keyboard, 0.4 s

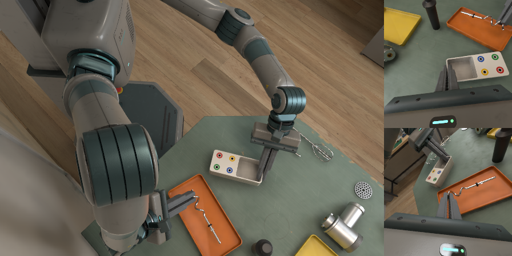R 0 913 158, 61 65 45, 12 48 -87, 6. L 219 943 230, -15 81 -57, -97 0 25, 3. Camera 1773, 1 93 38, 100 -1 0

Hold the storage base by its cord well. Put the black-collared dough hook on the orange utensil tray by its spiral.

R> f21 s1 x6 L> x3
